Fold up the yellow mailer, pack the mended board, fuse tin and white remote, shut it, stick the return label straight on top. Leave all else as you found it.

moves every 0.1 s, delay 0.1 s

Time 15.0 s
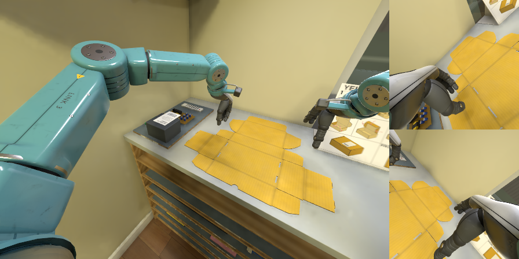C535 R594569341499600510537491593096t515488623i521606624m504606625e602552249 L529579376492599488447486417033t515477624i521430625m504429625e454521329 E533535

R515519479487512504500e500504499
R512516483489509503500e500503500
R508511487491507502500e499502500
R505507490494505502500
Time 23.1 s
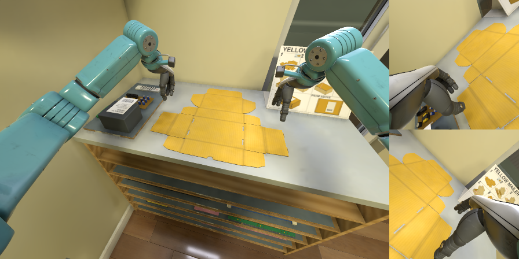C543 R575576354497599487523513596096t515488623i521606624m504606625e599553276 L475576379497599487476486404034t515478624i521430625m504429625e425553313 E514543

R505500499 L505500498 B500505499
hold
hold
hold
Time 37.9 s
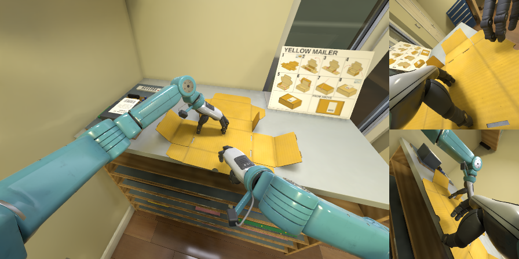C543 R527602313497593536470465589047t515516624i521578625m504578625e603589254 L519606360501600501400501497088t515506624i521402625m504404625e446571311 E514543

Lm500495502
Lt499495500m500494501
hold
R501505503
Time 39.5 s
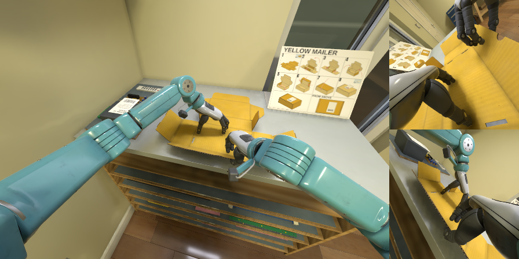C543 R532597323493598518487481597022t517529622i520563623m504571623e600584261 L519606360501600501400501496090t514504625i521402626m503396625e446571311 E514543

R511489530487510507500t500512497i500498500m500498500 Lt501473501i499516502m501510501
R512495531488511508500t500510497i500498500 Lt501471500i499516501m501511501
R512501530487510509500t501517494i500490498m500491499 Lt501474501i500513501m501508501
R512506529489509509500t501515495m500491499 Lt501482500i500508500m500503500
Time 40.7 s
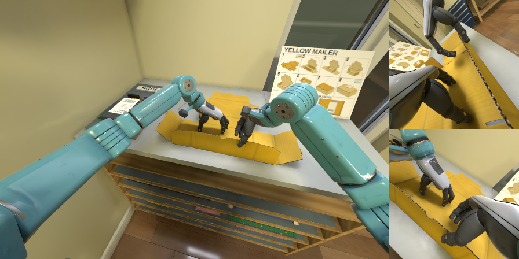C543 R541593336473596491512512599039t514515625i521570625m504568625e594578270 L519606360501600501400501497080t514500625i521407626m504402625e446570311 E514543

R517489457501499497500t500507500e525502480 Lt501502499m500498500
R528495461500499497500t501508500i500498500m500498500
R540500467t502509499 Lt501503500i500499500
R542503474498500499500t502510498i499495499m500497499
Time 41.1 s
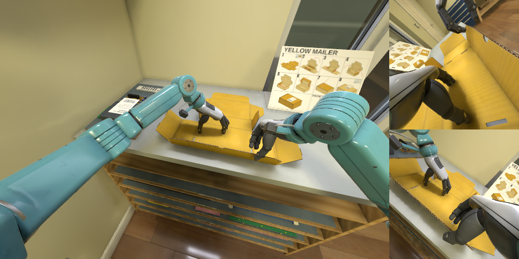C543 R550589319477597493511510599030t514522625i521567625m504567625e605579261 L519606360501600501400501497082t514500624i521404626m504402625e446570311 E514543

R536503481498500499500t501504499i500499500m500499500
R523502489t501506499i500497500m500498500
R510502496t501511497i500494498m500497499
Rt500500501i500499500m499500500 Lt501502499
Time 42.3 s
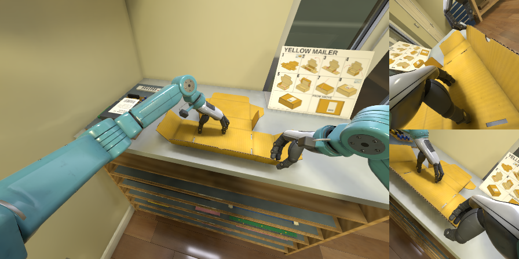C543 R564594315478597489510513599023t515528624i521566626m504566625e615579248 L519606360500600501400500497082t514500625i521403626m504403625e446570311 E514543

R505513526498499500500
R505500530 Lt501502499i500501500
R501493533 Lt501501499
R495493533 Li500502500
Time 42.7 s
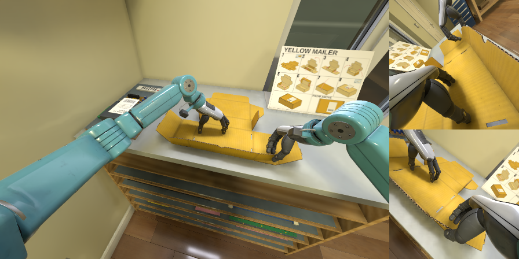C543 R566598326478597486508516598024t515527624i521566626m504566625e612580253 L519606360500600501400500497082t514500625i521403626m504403625e446570311 E514543

R488493531 Lt501501500i500501500
R482495528t501502500 Lt501502500
R475498522 Li500499500
R471500517
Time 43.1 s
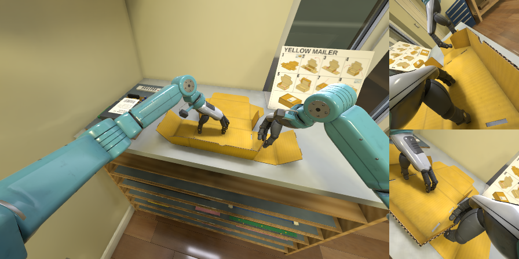C543 R560595338478597486508516598025t514526624i521566626m504566625e605576263 L519606360501600501400501497082t514500625i521405626m504402625e446570311 E514543

R469504509t501503500
R468507503 Lt501503500i500499500
R471509496
R476510491t502501500
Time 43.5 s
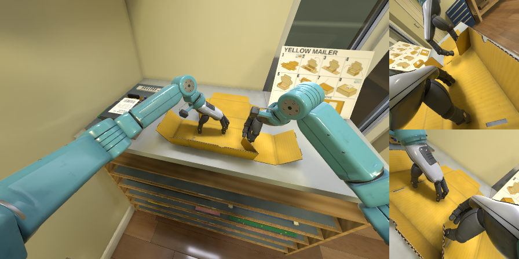C543 R547597340478597487509515598022t515529624i521566626m504566625e596577269 L519606360501600501400501497083t514500625i521403626m504403625e446570311 E514543

R481510489
R487508491t502499500
R497500501
R507492513t500498500
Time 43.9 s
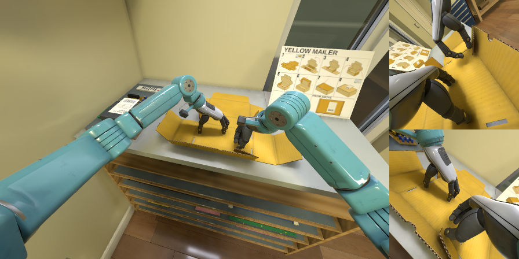C543 R540600336478597487509515598021t516530624i521566626m504566625e593580269 L519606360500600501400501497083t514501625i521403626m504403625e446570311 E514543

R515484523500499500500
R519479526501498499500t500497500
R520480519503494496500t499498500
R520483509506489493500i500501500m500501500e514485500
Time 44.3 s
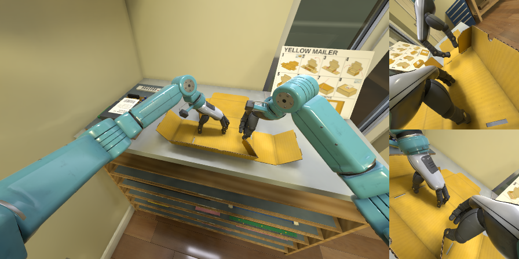C543 R547592344480597487506514599023t516528624i521566626m504566625e593575272 L519606360501600501400501497083t514501625i521403626m504403625e446570311 E514543

R519486502507487492500
R518489499507487491500
R517489498507487491500i500501500
R516490498507486492500t500499500i500501500m500501500
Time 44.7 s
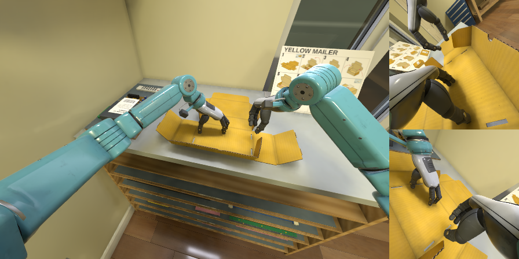C543 R555586345494600495489504599025t515527624i521567626m504567625e599569271 L519606360501600501400501497083t514501625i521403626m504403625e446570311 E514543

R517490498507486492500
R518491498506486492500t500498500i500501500
R519493497506486493500t500499500
R520496497506485494500t500499500i500501500m500501500
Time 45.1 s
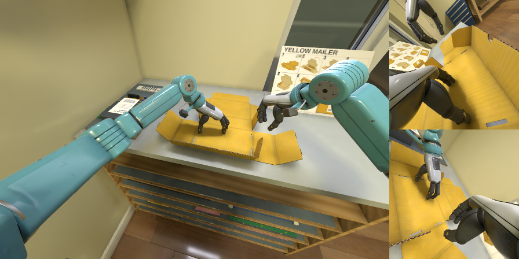C543 R563581344505600506468496595027t515526624i521568626m504568625e606567267 L519606360501600501400501497083t514501625i521403626m504403625e446570311 E514543

R522502496505484497500
R525507495504483500500t500499500
R526511494504483502500
R526512494503483503500t500499500i500501499m500501500
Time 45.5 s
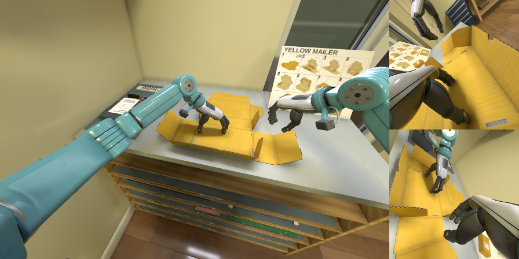C543 R573582341506599515446491584029t515525624i521569626m504569625e613568260 L519606360500600501400501497083t514501625i521403626m504403625e446570311 E514543

R527512494503483503500
R527513495503483502500t500499500i500501500
R526514495503483502500
R524515495503483503500
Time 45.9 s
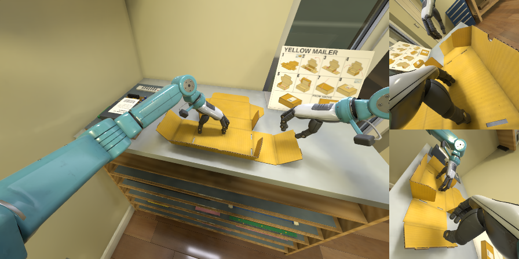C543 R584587339498598520428484567030t515524624i521570625m504570625e619570252 L519606360501600501400501497083t514501625i521403626m504403625e446570311 E514543

R518521497502485503500
R509527499502486502500t500502500i500497500m500498500
R497523502501489500500t501503500i500498500m500499500
R490513505499493498500t501508499i500495499m500498500
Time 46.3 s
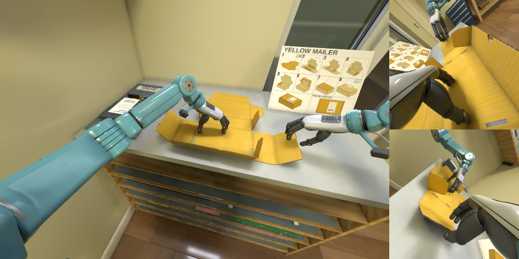C543 R590596337489597523416479549029t515525624i521568625m504569625e619573249 L519606360500600501400501497083t514501625i521403626m504403625e446570311 E514543

R485505506498495497500t500504500i500496500m500496500
R484501506499496498500t500503500i500495500
R484500506499497498500t500502500m500496500
R485500506499497498500t500498500i500496500m500496500
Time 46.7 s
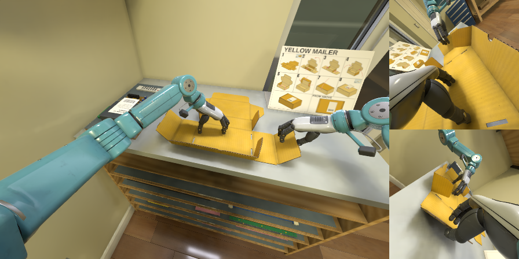C543 R584598339490597521412482543020t515529624i521563625m504565625e616574253 L519606360501600501400501497083t514501625i521403626m504403625e446570311 E514543

R490500505499498498500m500496500
Rt500503500m500500499
R499501501t501511498i500495498m500499499
Rt501512497
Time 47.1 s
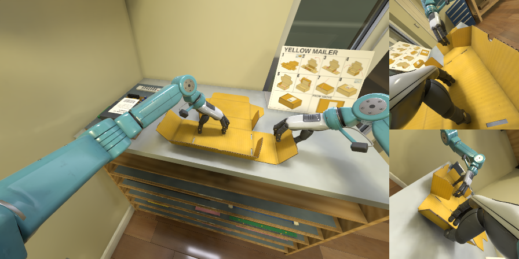C543 R581597340492598520410484541018t515528624i521560625m504562624e614573256 L519606360500600501400501497083t514501625i521403626m504403625e446570311 E514543

Rt501515495i499493497m500497499
Rt501512496i499494498
Rt501510497i499494498m500497499
Rm500497500
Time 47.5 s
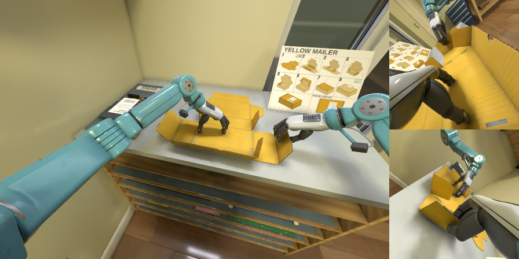C543 R581597339492598520410484541002t516540621i520554623m504560623e614573256 L519606360500600501400501497083t514501625i521403626m504403625e446570311 E514543

R500501502t501508498i500494499m500497500
R499500502i500494498
R494492504498500496500t501509497i500493498m500497499
R489484505496500492500t501510496i500492497m500497499
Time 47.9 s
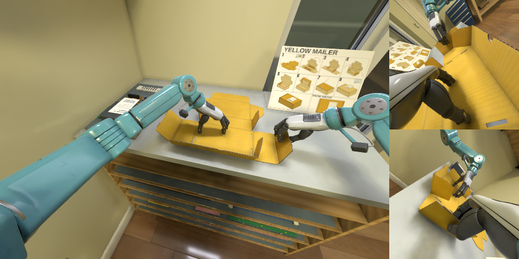C543 R581597339493598519410485541000t515541622i521554623m504558624e614573256 L519606360500600501400501497083t514501625i521403626m504403625e446570311 E514543

R485478506495500491500m500497499
R484476507495500491500
R483475507496500491500m500497499
R481476507496501492500t501510497
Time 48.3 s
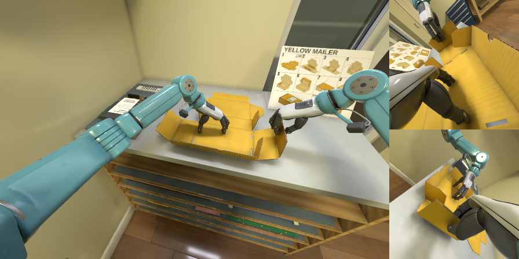C543 R575587341506599513409500542000t516541622i521553624m504557624e611566263 L519606360501600501400501497083t514501625i521403626m504403625e446570311 E514543

R480480508497500493500i499492497e487479518
R479484508497500494500t501511496m500496499
R480488507498500495500
R482492507498500496500t501509497i499493497
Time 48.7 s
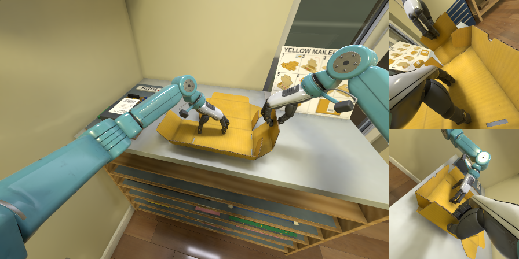C543 R567580343516598508410511542000t516541622i521554624m504557624e605558271 L519606360501600501400501497083t514501625i521403626m504403625e446570311 E514543

R489495505t500503499i500498499m500499499
Rt500499500i500501500m500501500
Rt500499500i500502500m500502500
Rt500498500i500502500m500502500
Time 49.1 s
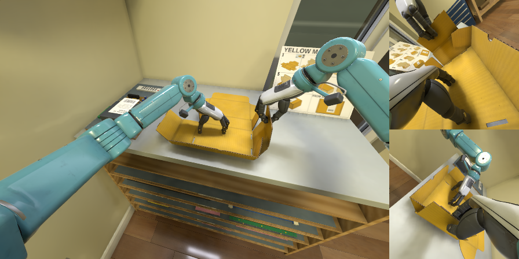C543 R563578344518598507410514542002t515539623i521555624m504558625e601556274 L519606360501600501400501497083t514501625i521403626m504402625e446570311 E514543

hold
R501500501t500499500i500502500m500502500
R505492500501500502500t500494500i500506500m500504500
R509482499502500504500t500494501i500505501m500502501 L495514500
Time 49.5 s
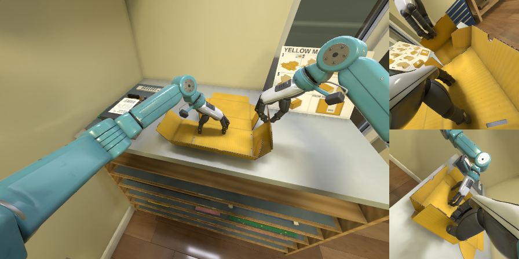C543 R564577344518598507410513542006t515537623i521557624m504560625e601555274 L519606360501600501400501497083t514501625i521403626m504402625e446570311 E514543

R508477500502501506500t500487501i500510501m500507501 L495506500t501503500
R502479502501501506500t500493501i500505501m500503500 L495494500t501504500i500499500
R486491507499502505500t500491501i500509501m500508500 L494479499499497499500t501505500i500498500
R471503511498504504500t500499500i500502500m500502500 L493465497499493499500t500499500i500502500m500503501e485487505
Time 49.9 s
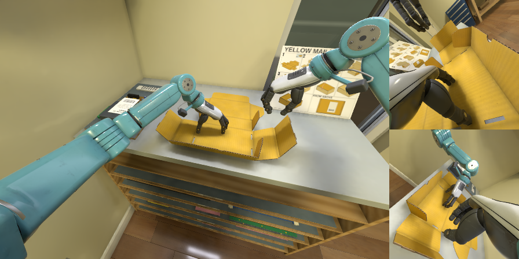C543 R565568344510599509410505543024t515526624i521566625m504566625e603553273 L518604359500600500400500496088t515504625i521402626m504400625e446570311 E514543

R463510514498505504500t500495500i500507500m500507500 L488461494498488500500i500502500m500501500
R462512515498504504500t500499500i500502500m500502500 L484463493497484500500t500491501i500505501m500503500
R462514515498504504500t500493500i500507500m500507500 L482467492496483500500t500499500i500502500m500504500
R463518514498504503500t500498500i500502500m500502500 L481472491496483500500t500496499i500503500m500507500
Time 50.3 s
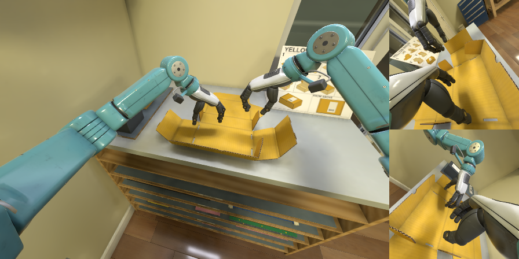C543 R549572350505600505412502548033t515523624i521571625m504571625e595553278 L512588356501600498403500477081t515500625i521405626m504403625e438565312 E514543

R468528512498503503500t500493500i500507500m500507500 L481481489496483500500t500495499i500507499m500505500
R473537510498503503500t500498500i500502500m500502500 L480490488496483500500t500492499i500504499m500506500
R479543508499503503500t500493500i500507500m500507500 L479498487495483500500t500496500i500508500m500505500
R484545505499502502500t500498500i500501500m500501500 L479502487495483500500t500495500i500505500m500507500
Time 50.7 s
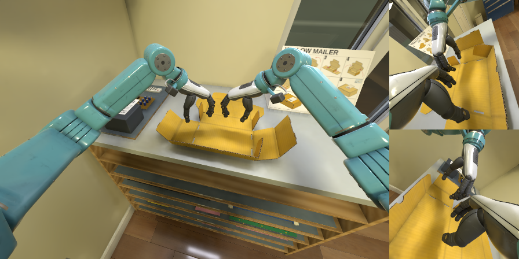C543 R536585354501600502415500552044t515518624i521577625m504577625e585558281 L504581351502600493411499454068t515494624i521411625m504410625e428564311 E514543

R489543503499501501500t500493500i500506500m500506500e494517496 L479505487494484500500t500496500i500506500m500506500
R495538502500501500500t500489500i500510500m500510500 L479505486494484500500t500494500i500506500m500507500
R498530501t500484500i500516500m500515500 L479505486495483500500t500490500i500505500
R499524500t500485500i500515500m500515500 L480504487495484501500t500496500i500505500m500505500
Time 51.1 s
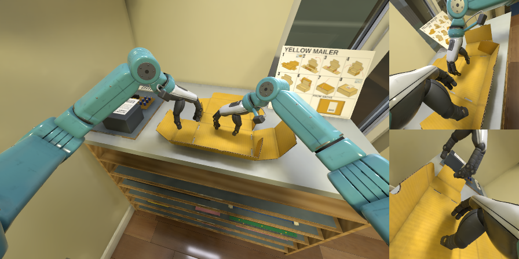C543 R532602355499600501416499554061t515509624i521585626m504585625e582565280 L495583345506599486426495433056t515489625i521418625m504418625e418567307 E514543

R500514500 L487502492497490501500t500497500i500505500m500505500
Lt500497500i500504500m500505500
Rt501498500m500504500 Lt500496500m500501500
Rt501498500m500503500 L500501501t500499500m500502500
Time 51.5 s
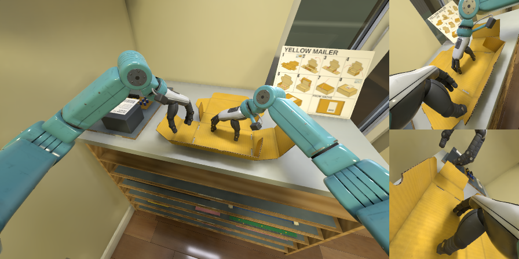C543 R532606356499600501416499554084t515497624i521597626m504596625e581568280 L491583342507598484434492425045t515484625i521424625m504423625e413568305 E514543

Rt501497500m500503500 Lt500498500i500503500
Rm500503500 Lt500499500i500501500
R501506499 L495501497499497500500t500495500i500504500m500505500
R501512499 L487503492497490500500t500495499m500502499
R501514499499500500500 L480505488495485500500t500498500i500502500m500502500
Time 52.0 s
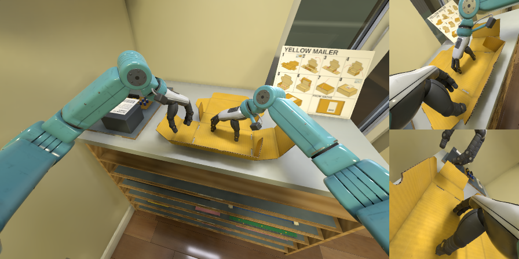C543 R532606356499600502416498554087t515495625i521597626m504598625e581569280 L490584342507598483435491424040t515481625i521426625m504425625e412568305 E514543

R502515499 L478505487495483500500t500496500i500505500m500505500
Rm501503501 L482508491495485500500t500497500i500505500m500504500
Rt500502500 L489514497496490500500t500496500i500505500m500505500
L495514502498495500500t500499500i500501500m500501500
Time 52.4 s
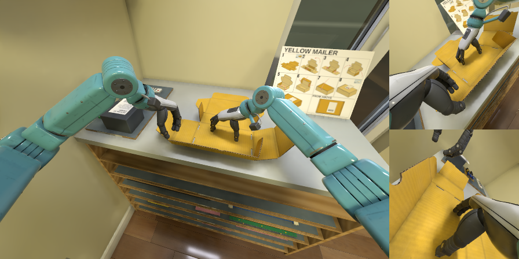C543 R532607356499600502416498554089t515493624i521597626m504597624e580569280 L482586337512597479454486412030t515476624i521431625m504430625e405569300 E514543

Rt500503500 L498508503499498501500t500494499i500504499m500502500
Lt500499500i500501500m500502500
Rm501504502 L501501501500500500500t500496499i500503499
Rt500504501 Lt500491498i500506499m500503499
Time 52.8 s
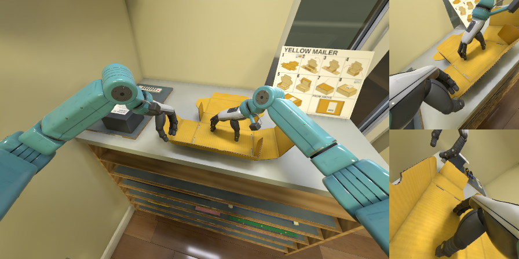C543 R532606356499600502416498554089t515494624i521598626m504597625e581569280 L480589337512597477458484410023t515472624i521435625m504433625e403570299 E514543

Lt500499500i500501500m500501500
Rt500505501m500504501 Lt500495499i500503499m500502499
Lt500505502i500496501m500499501
L500501504t500504501
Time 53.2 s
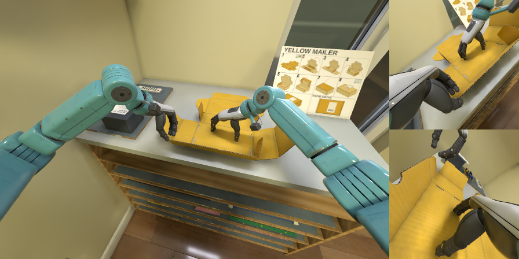C543 R532606357499600502416498554088t516494624i521598626m505598626e581569280 L480589336512597478458485410016t515468623i521438624m504435625e403570299 E514543

Rt500505501
Rt499506501
hold
hold
R501515499 L503513504501500499500
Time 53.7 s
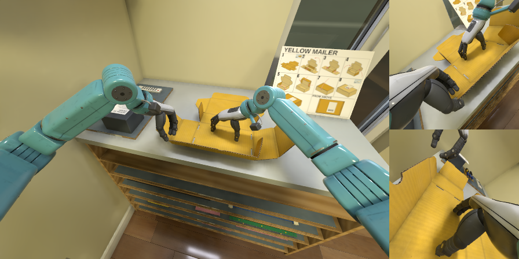C543 R532606356499600502416498554088t515494624i521598626m504598625e581569280 L480589337512597478458485410023t515472624i521435625m504434626e403570299 E514543

L505524507503500498500
Rt499507502 L507527511504500498500
Rm499504501 L508523516504500498500
L511509523503500499500
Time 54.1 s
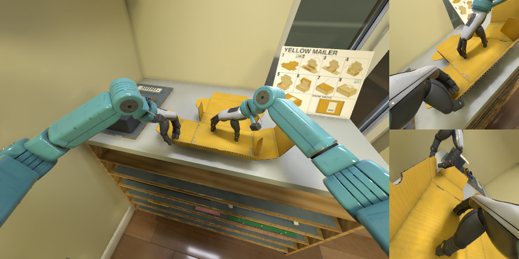C543 R532606356499600502416498554088t515495624i521598626m504598626e581569280 L483598340515597482458490410023t515472624i521435625m504434626e403573297 E514543

Rt499507501m499504500 L515494528
Rt500505501i500499500m500501500 L522487526
Rt500508501i500496501m500498500 L528488521t500499500
Rt500513502i500492501m500496500 L533492514
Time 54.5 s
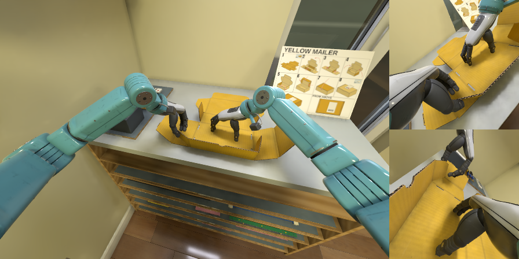C543 R532606356499600502416498554088t515494625i521597626m504597625e581569280 L490596350515597484458491410024t514473624i521435625m504434626e412574302 E514543

Rt500513502i500494501 L536496506t501498500
Rt500512502 L536501496
Rt500510502i500497501m500498501 L534506489t502497500e522502506
Rt500509501i500498500 L528510484t503497500
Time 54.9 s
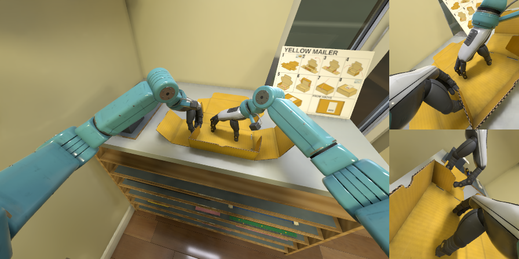C543 R531606356499600502416498554087t515494624i521595626m504597625e581569280 L505594351515598484458491410024t513473625i521434625m504434626e425573307 E514543

L521513480t503498500
Rt500510501i500497500 L513514480t503499500
L507511485
Rt500508501i500499500m500499500 L502500499t502501500
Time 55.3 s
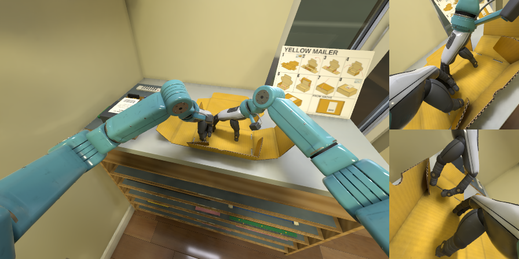C543 R531606356499600502416498554087t515494624i521594626m504597625e581569280 L512599343515598484458492410021t516470624i521434625m504434626e430576307 E514543

Rt500507501i500501500 L499489515t501501500
Rt500506501 L497479527500501500500t500502500
Rt500505501i500501500m501500501 L495474531501503501500t499502500i500499500
Rt500504501 L490477526505507503500
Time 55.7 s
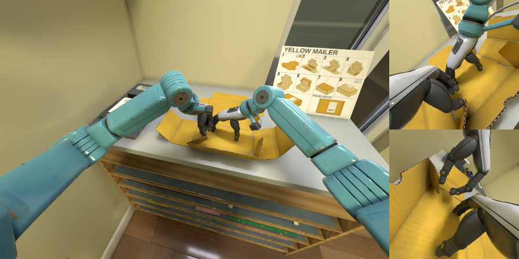C543 R531606356499600502416498554087t515494624i521595626m504597624e581569280 L512593349515598484457492410022t517471624i521434625m504434626e431574309 E514543

Ri500502500 L485484518508512505500t499502500m500499500
Rm500500501 L482489513510514505500
Rt500503501 L483490511510514505500t499502500i500499500
L484490511510514506500
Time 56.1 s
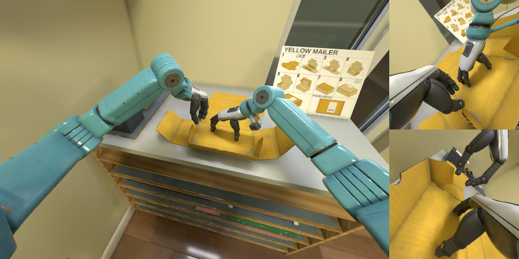C543 R531606356499600502416498554088t515493624i521597626m504597625e581568280 L505586356506600494442499418025t516473624i521433625m504433626e429567311 E514543

L483490511510515506500i500499500m500499500
Rt500505501 L482491511509516505500i500499500
Rt500506501i500498500m500500501 L481494510509516504500t500501500i500499500m500498500
Rt500507501 L479498510508516502500i500499500
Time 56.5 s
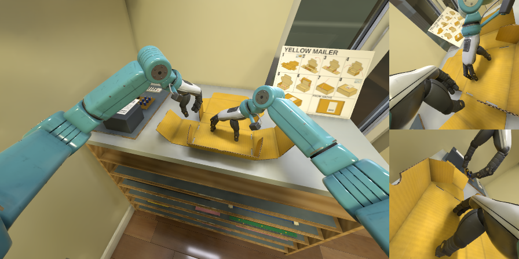C543 R531606356499600502416498554088t515493624i521597626m504597625e581569280 L497581361498600508425504434027t515474624i521432625m504432626e423564310 E514543

L476503510505517500500t500501500i500499500
L474508510503517498500t500501500
Rt500505501i500501500 L473511509502518496500t500501500i500499500
L473513509502518496500t500501500
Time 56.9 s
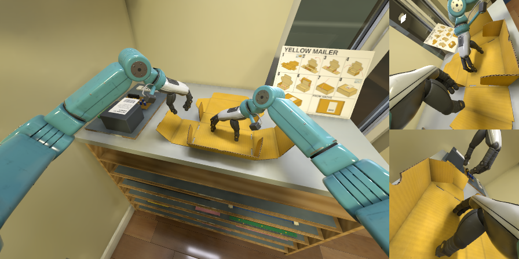C543 R531606356499600502416498554088t515494624i521595626m504597625e581569280 L487582364503599516411510455029t515475624i521431625m504431626e414564307 E514543

Rt500504501 L472513509502518496500t500501500i500499500m500499500
L473513509501518496500t500501500
L474514509501518496500
Rm500501501 L480521507501517497500
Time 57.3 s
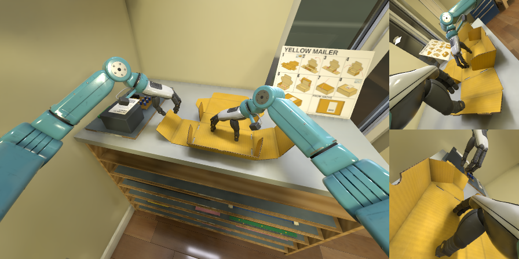C543 R531606356499600502416498554088t515493624i521596626m504597625e581569280 L475587367513598516403517480031t515476624i521430625m504430626e407567303 E514543

L487527505501516497500t500498500i500503500m500503500
L499524502500513499500t500495499i500504499m500503499
Rm500500501 L508517500500509501500t500498500i500502500
L514509499500506502500t500496500i500504500m500505500
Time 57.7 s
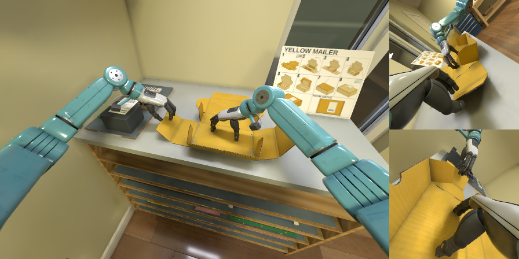C543 R531606356499600502416498554088t515493624i521596626m504597625e581569280 L472596368520597514402520501026t515473624i521433625m504432625e409570303 E514543

L516503498500504503500
L517501497500503503500t500496500i500505500m500504500
L516500497500503503500t500501500i500503500e507496504
L511500499t500496499i500502499e504496503
